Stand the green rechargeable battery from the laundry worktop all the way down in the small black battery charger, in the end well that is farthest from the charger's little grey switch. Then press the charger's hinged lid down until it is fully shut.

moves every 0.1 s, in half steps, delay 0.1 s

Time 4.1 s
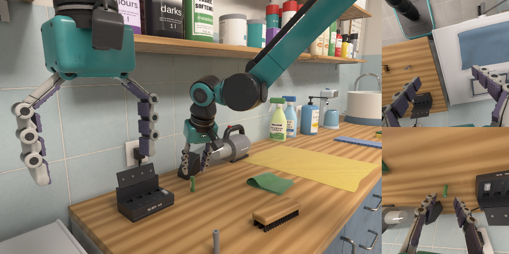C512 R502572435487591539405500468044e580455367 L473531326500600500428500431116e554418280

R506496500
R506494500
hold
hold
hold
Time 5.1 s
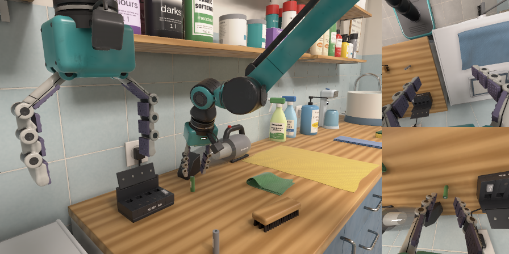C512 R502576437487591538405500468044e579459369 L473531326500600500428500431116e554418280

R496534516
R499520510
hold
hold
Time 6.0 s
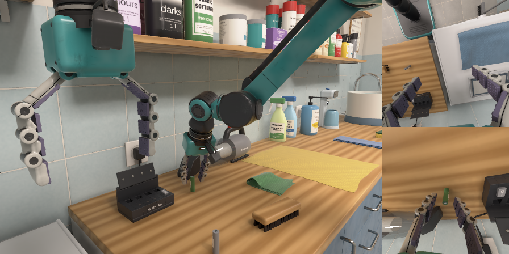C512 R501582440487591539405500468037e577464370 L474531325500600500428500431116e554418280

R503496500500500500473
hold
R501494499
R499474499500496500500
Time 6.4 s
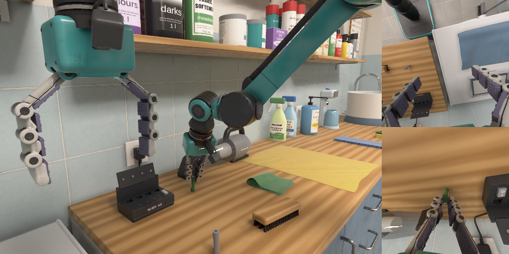C512 R501582440487591539405500468013e577464370 L474531326500600500428500431116e554418280

R493450493500490500500
R482422481500482500500
R467408467500476500500
R442420444500472500500
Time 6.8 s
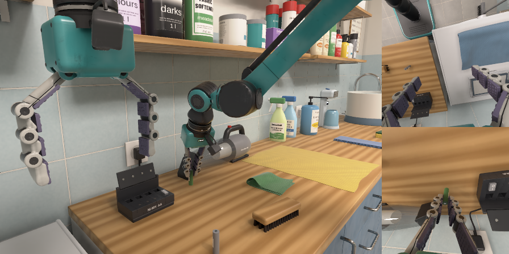C512 R498572438484591538408501460013e580457368 L474531326500600500428500431116e554418280

R419444426499470501500
R401472409500470503500
R394488405501470501500
R394494403501472501500
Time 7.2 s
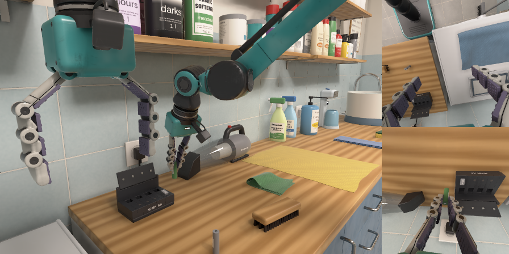C512 R483566425478591534416500446013e577456362 L473531326500600500428500431116e554418280

R395496404500472500500
R399504415499474501500
R407514433499476501500
R425524464500482503500
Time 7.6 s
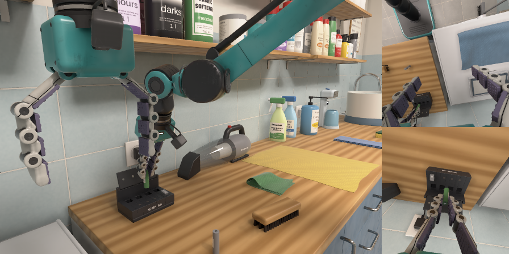C512 R466567410474591531425501434013e570463356 L473531325500600500428500431116e554418280

R447528490
R472522504
hold
hold
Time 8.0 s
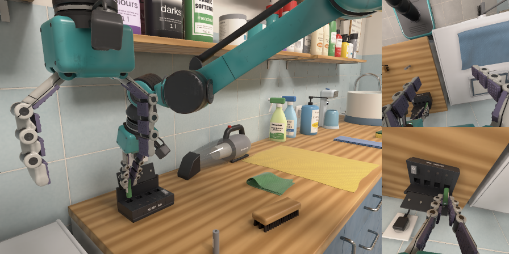C512 R458571409472591530428500430013e567471356 L473531326500600500428500431116e554418280

hold
hold
hold
R503502500
R503508500
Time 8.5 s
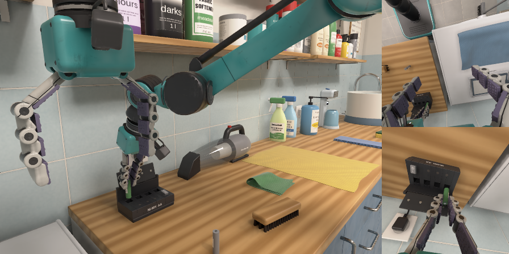C512 R458571409471591530428500430013e567471356 L473531325500600500428500431116e554418280

R503516500
R503520500
R503526500
R503530500
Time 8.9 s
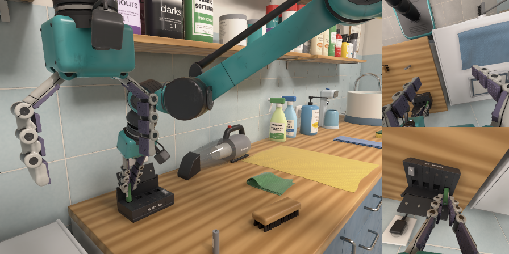C512 R458575410471591530428500430013e566473356 L473531325500600500428500431116e554418280

R503530500
R501530501
R501524501
R501518501
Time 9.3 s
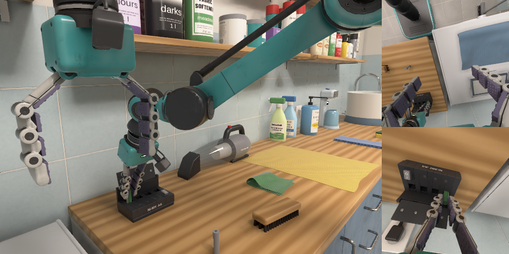C512 R458579409471591530428500430013e565476357 L474531325500600500428500431116e554418280

R501510501
hold
R503504500
R503502500
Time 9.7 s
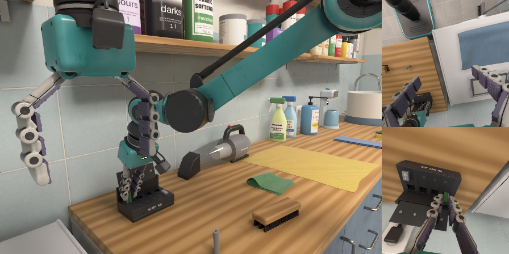C512 R458579409471591530428500430012e565477357 L474531325500600500428500431116e553418280

R504500498
hold
hold
hold
R504500498499500499517
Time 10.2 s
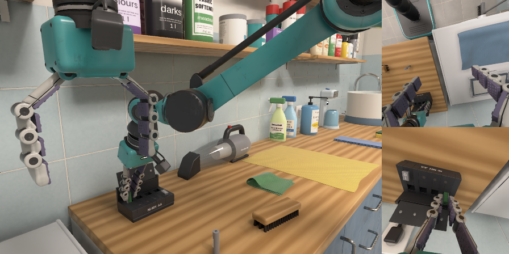C512 R458579409471591530428500430013e565476357 L473531325500600500428500431116e554418280

hold
hold
R503500500
hold
hold
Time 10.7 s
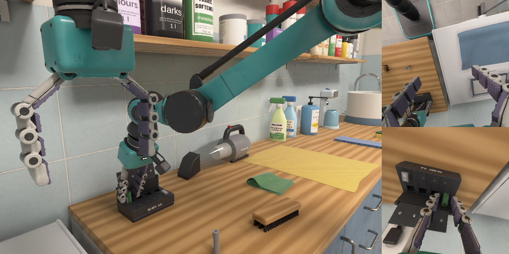C512 R458580409471591530428500430030e565477357 L473531325500600500428500431116e554418280

R504484501
R504464501503500503500
R507436504506502505500
R509410511510502509500
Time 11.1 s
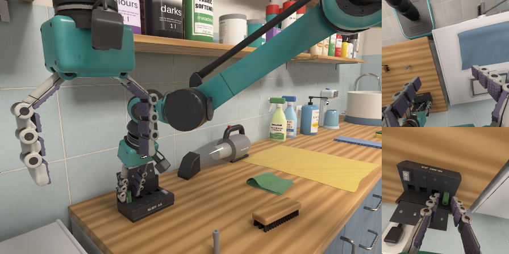C512 R458577410471591530428500430030e566473356 L473531326500600500428500431116e554418280

R510396528510502512500
R508398553510500512500
R499422575507500510500
R487454588506500505500
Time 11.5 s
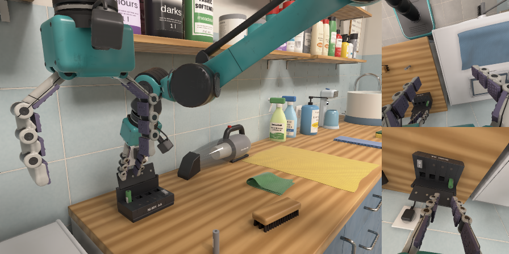C512 R459562415466587535428500431030e571463357 L474531325500600500428500431116e554418280

R481492580
R485524554
R501538523
R521532489
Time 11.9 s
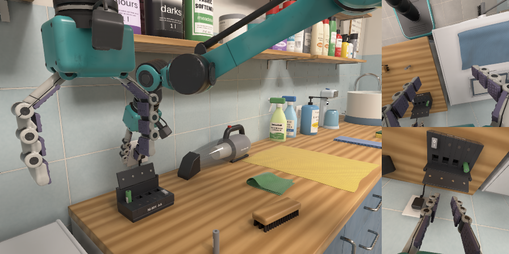C512 R457561427465586537428500431030e569470362 L473531326500600500428500431116e554418280

R535518467
R546506456
R549510453
R546524456
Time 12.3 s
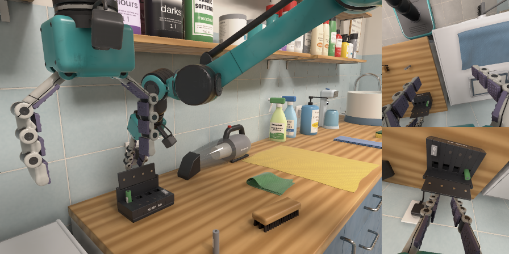C512 R462564422464586537428500431030e571464359 L474531325500600500428500431116e554418280

R537534466
R526536475
R515534487
R507530495
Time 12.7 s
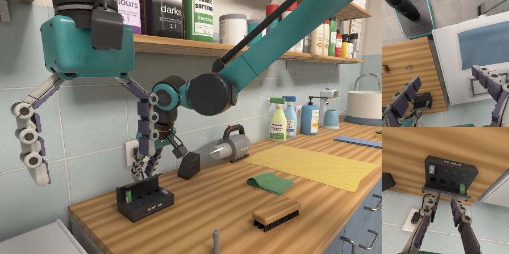C512 R467570417464586537428500431030e571463358 L473531325500600500428500431116e554418280

R503522500
hold
hold
hold
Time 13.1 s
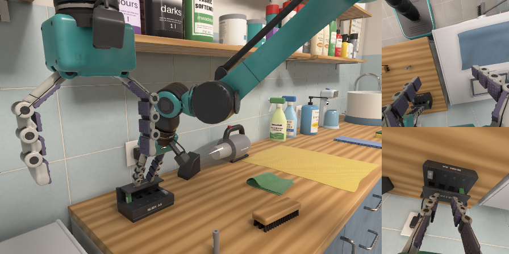C512 R467572416464585538428500431030e571464358 L474531325500600500428500431116e553418280

R501490501499500499540
R504464498499500499540
R515428487499500499540
R529396472499500499540
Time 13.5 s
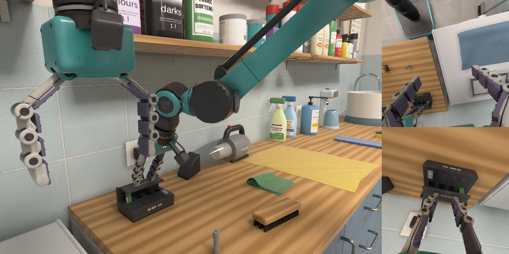C512 R467570416465586537428500431057e572461357 L473531326500600500428500431116e553418280

R546384456500500500540
R553390448500500500532
R549412453
R538436464
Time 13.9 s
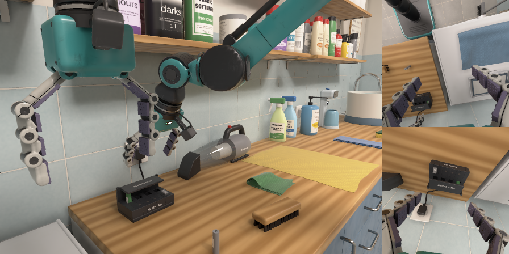C512 R474552409465586537428500431116e581445352 L474531325500600500428500431116e554418280

R523462478
hold
hold
hold
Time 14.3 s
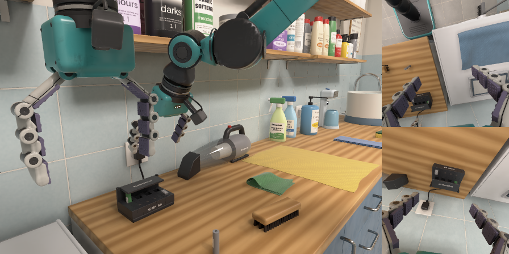C512 R477547405465586537428500431116e584441350 L473531325500600500428500431116e553418280

hold
R504496501
hold
hold
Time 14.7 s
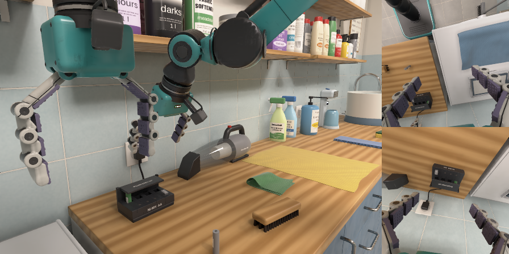C512 R477546405465586537428500431116e584441350 L473531325500600500428500431116e554418280

hold
hold
hold
hold
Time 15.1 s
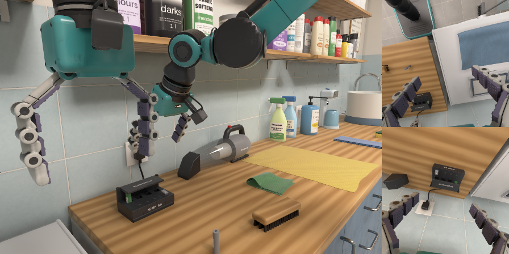C512 R477546406465586537428500431116e584441350 L473531325500600500428500431116e554418280

done
